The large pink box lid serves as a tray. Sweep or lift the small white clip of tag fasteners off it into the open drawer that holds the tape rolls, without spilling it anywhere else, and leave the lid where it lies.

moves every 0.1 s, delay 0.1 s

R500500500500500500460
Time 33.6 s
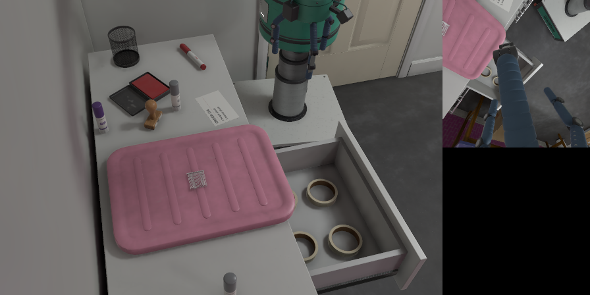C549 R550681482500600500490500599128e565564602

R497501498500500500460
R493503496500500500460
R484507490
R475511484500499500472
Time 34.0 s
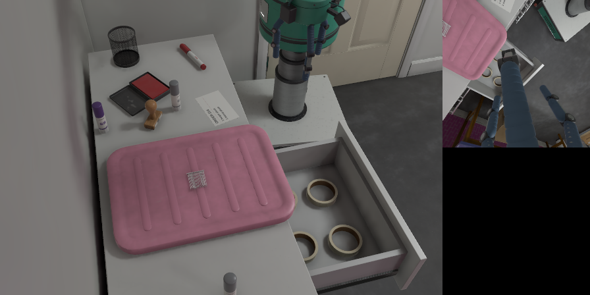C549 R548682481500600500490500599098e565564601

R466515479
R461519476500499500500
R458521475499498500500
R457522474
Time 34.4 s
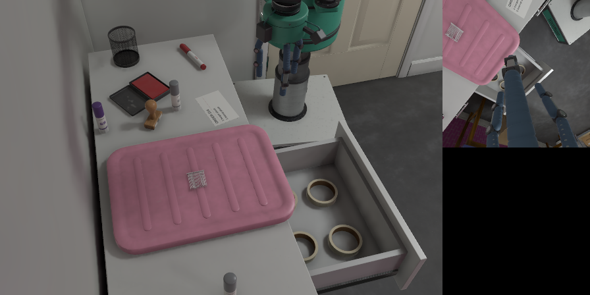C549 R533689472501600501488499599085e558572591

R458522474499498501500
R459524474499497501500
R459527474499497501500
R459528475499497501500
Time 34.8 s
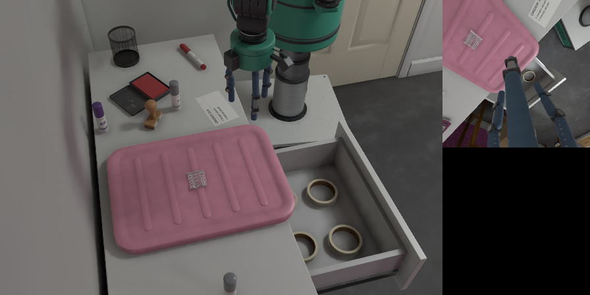C549 R512701459501600501484499599083e546588576

R462529476499497501500
R463531477499497501500
R464534478
R466537478499499500500
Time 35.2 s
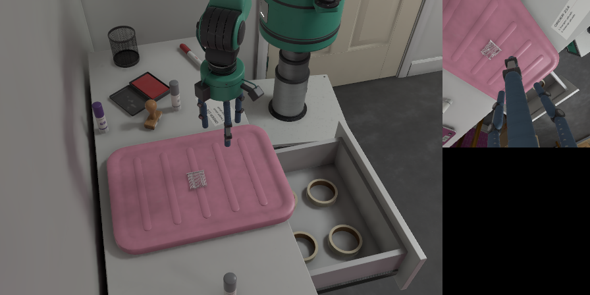C549 R498712450500600501480499598083e539601567

R470540481499499500500
R474540484499498501500
R480536487
R486532490
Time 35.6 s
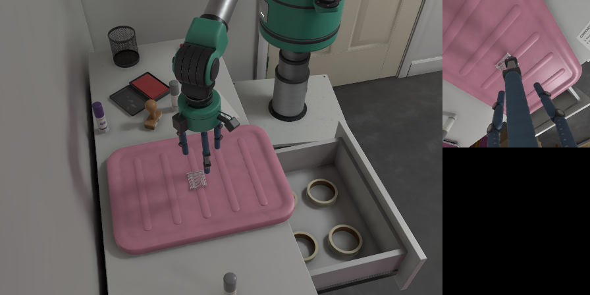C549 R485729443501600501478499598083e530620558

R492524494
R496515497
R498507499
hold
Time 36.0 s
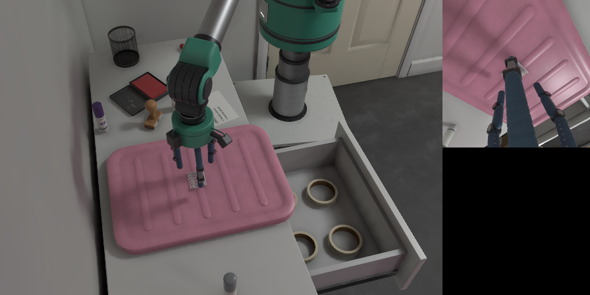C549 R482739440500600500478500598083e527630555

hold
hold
hold
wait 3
R500499500
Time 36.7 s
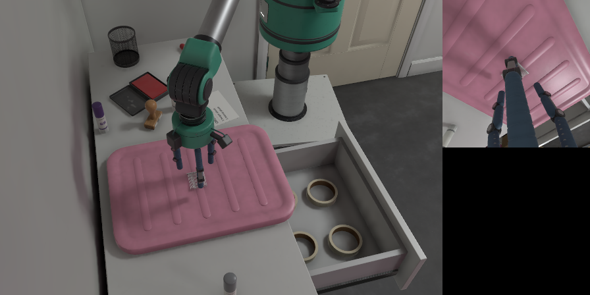C549 R482739441500600500478500598083e527630555

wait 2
R500500500
R500505500
R500510499
R499515499
R499516500
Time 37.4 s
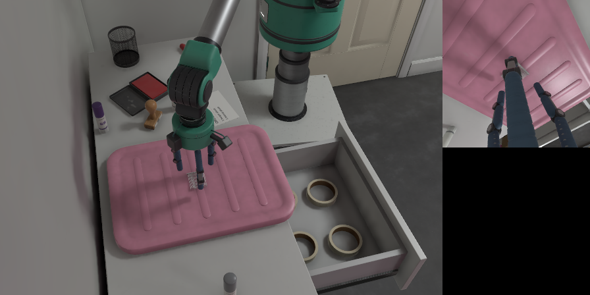C549 R482741440500600500478500598083e527631554

R500513501
R500508500
hold
hold
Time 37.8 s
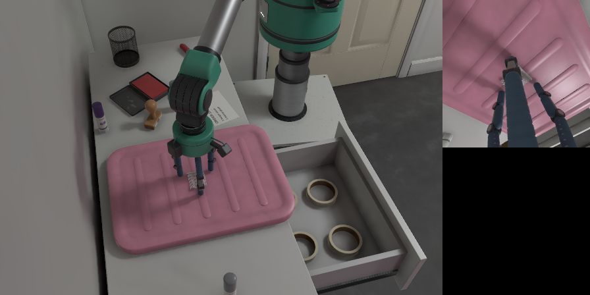C549 R482747440500600500478500598083e527634553

R500499501500500500472
hold
R500500500
hold
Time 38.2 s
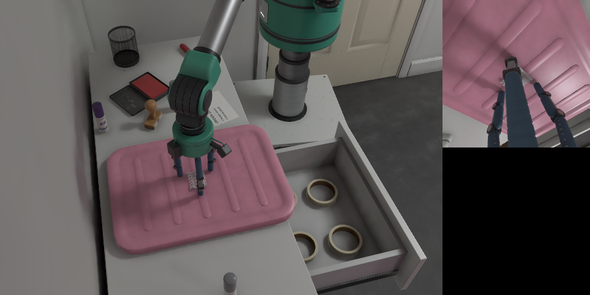C549 R481747440500600500478500598083e527634553

hold
hold
hold
hold
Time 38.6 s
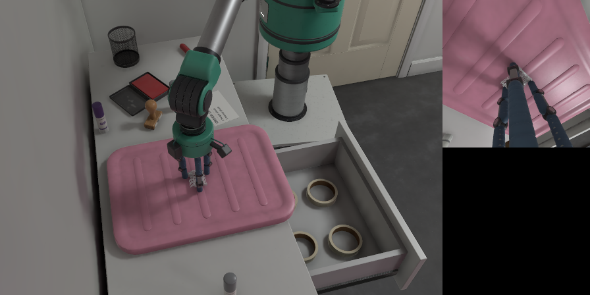C549 R481747440500600500478500598055e527635553

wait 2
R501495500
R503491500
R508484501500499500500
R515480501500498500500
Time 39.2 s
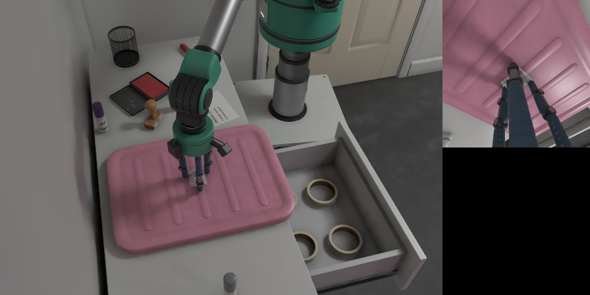C549 R482745440500600500478500598055e527633554

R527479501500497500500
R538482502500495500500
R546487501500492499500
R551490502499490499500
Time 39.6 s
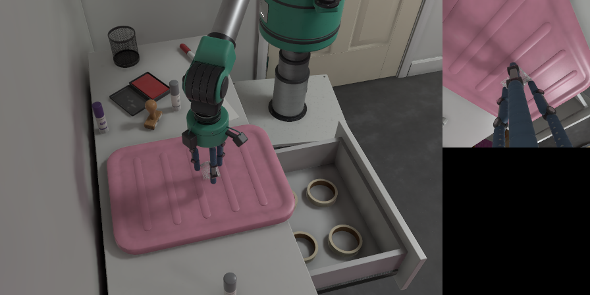C549 R493737441500600500473500596055e533624556

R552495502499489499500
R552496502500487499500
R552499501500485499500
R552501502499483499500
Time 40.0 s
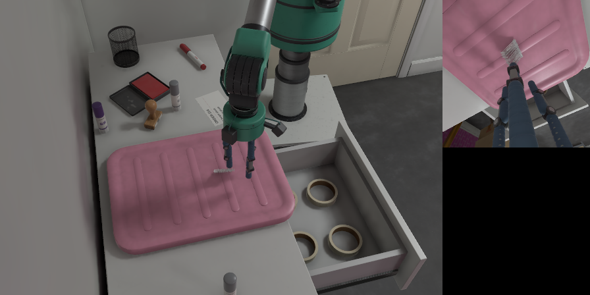C549 R515734441501600499457502590055e545614557

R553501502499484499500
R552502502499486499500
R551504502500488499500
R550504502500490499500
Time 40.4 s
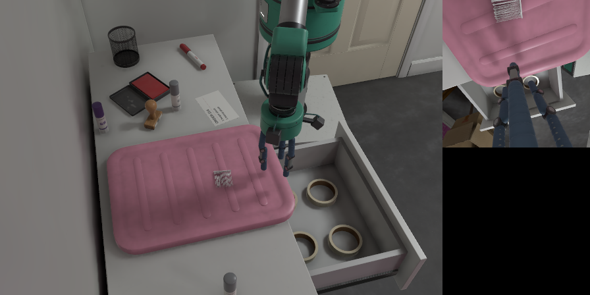C549 R538736442502600498437503578055e556609559

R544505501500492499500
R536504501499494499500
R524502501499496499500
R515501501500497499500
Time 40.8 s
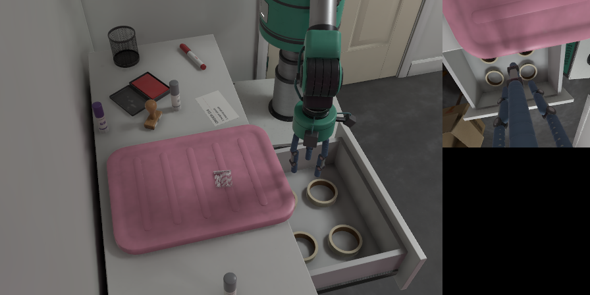C549 R557738442502600497428504569055e565608559

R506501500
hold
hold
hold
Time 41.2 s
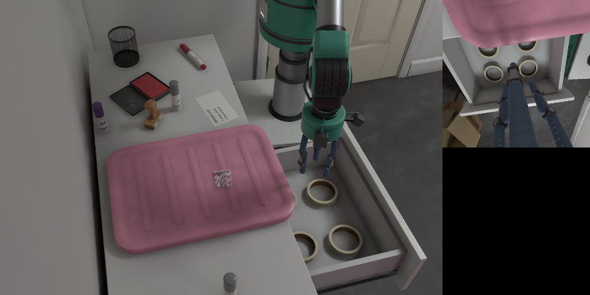C549 R561738442503600497426504567055e567608559

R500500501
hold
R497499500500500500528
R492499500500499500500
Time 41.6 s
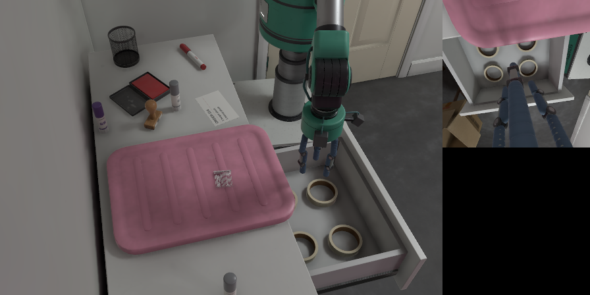C549 R561738442503600497426504567055e567608559

R483499499500498500500
R473499499500496500500
R462499499500494501500
R454498498501493501500
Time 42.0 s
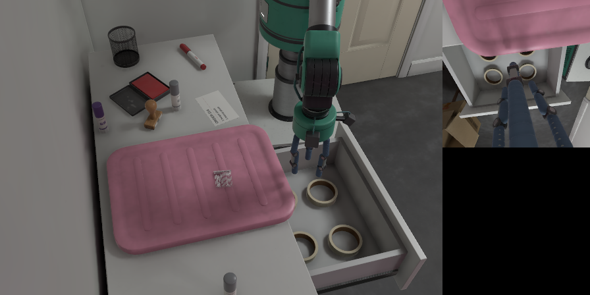C549 R554738442503600498424504565065e563608559

R450497498501492501500
R448497498501490501500
R448496499500490502500
R448498498500491502500
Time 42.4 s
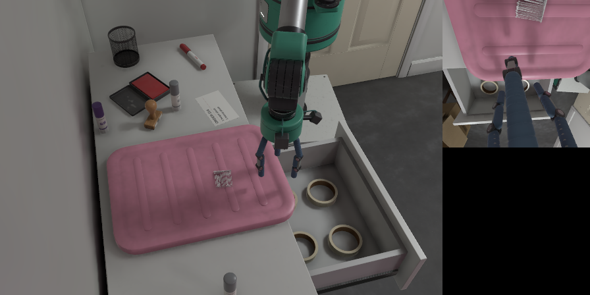C549 R533737441502600499416503555083e553612557

R450498498500492501500
R453499498501494501500
R459501499500496502500
R467504500500497501500
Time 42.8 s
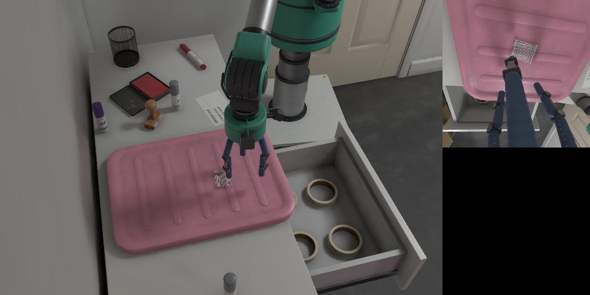C549 R509736441501600500410501544083e540619556

R477504499
R485505499
R493503500500500501500
hold
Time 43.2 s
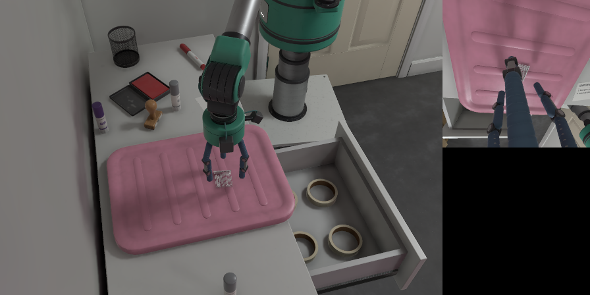C549 R500738440501600500409501542083e537623555

R500500500
hold
hold
R501506500
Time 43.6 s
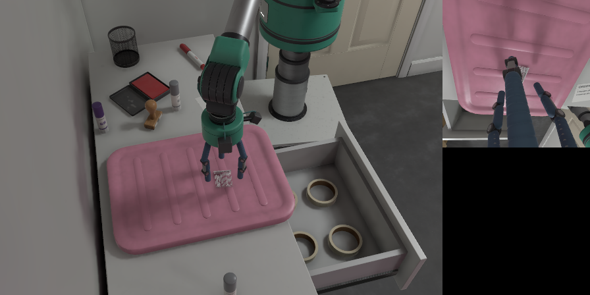C549 R499738440500600500409500542083e536623555

R501512500
R501517500
R500517500
R500513500
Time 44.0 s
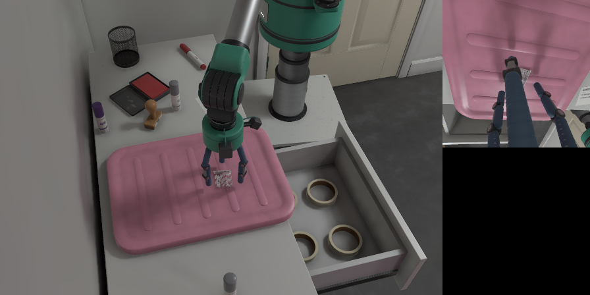C549 R500744440500600500409500542083e536625554

R500508500
hold
R500501501
R500500500500500500472
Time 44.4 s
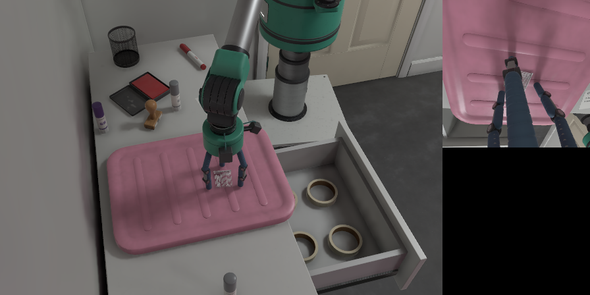C549 R500747440500600500409500542083e536627554

R500500500
hold
hold
hold
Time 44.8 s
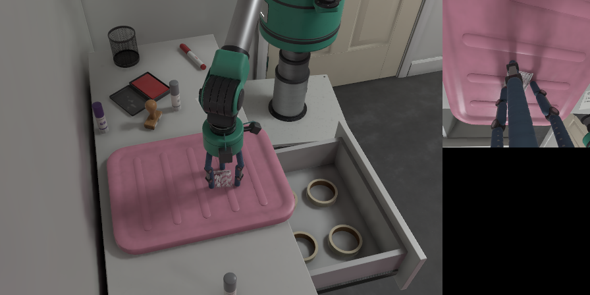C549 R500747440500600500409500542058e536627554

hold
hold
hold
R501496500
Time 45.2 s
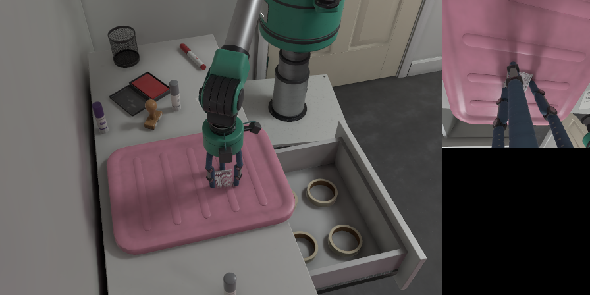C549 R500747440500600500409500542058e536627554

R502490500
R509483500
R517479500
R530477500
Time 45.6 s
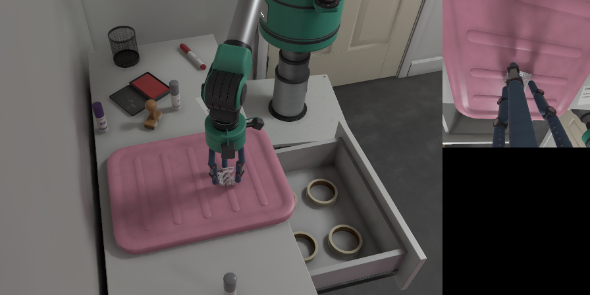C549 R502742440500600500409500542055e537625554

R541481499499500499500
R550487499499500498500
R554493499
R556498499499500498500
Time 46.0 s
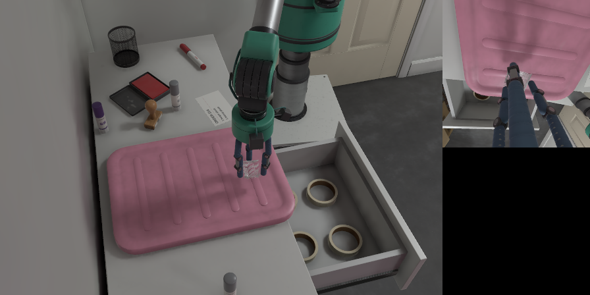C549 R521735440502600499409502542055e546616557

R556500498499500497500
R555503499499500497500
R554505498499500497500
R547506500
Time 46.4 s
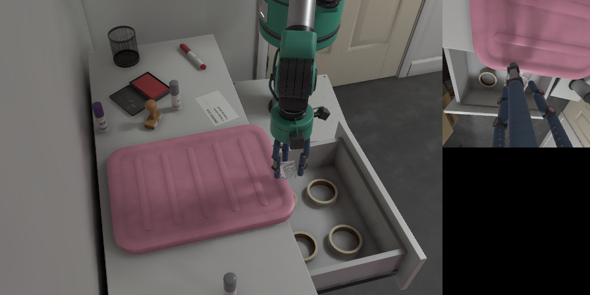C549 R545736439504600497409505542055e557612557

R538504499499500498500
R528503499
R517502500
R507501500
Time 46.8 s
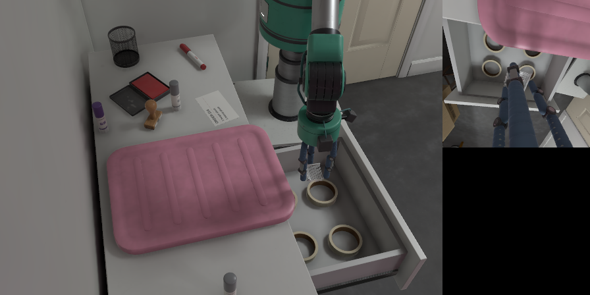C549 R560738438506600496409507542055e565611557

hold
hold
hold
R500505500
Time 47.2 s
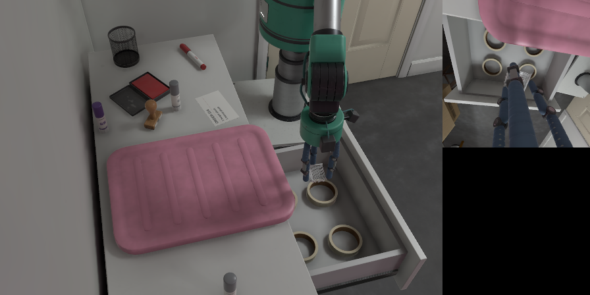C549 R561738438506600496409507542055e566611557

R501512500
R502524500
R502533499
R502544499
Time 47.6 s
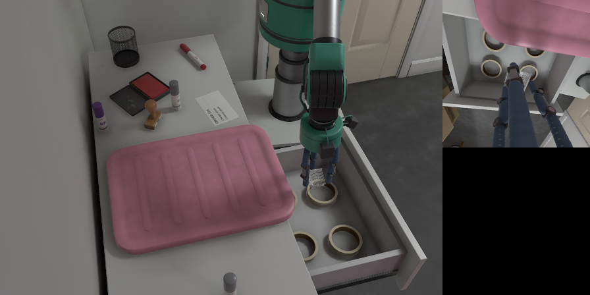C549 R562745438506600497409507542055e566614555

R503550497
R504552498
R503552498
R503549499
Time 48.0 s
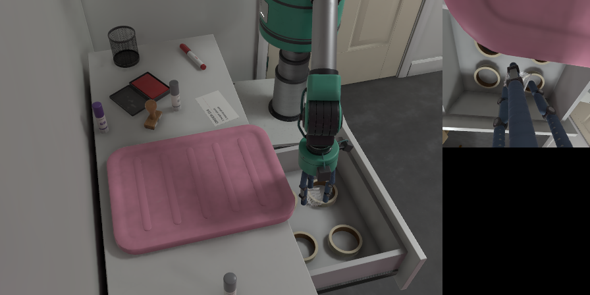C549 R563767437507600497409507542055e566626550

R503544498
R503537499
R502531499
R502525499
